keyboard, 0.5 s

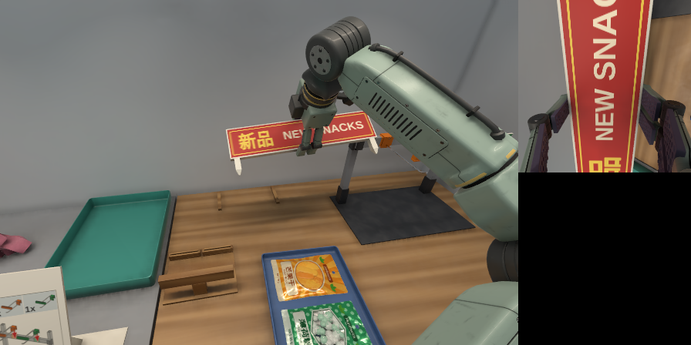R 103 241 537, -5 81 59, 18 58 -79, 79. Base. Head 9 33. Camera 1349, 0 55 84, 100 0 0

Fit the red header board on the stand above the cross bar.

> d116 r57 w25 i16 q1 j3 x10
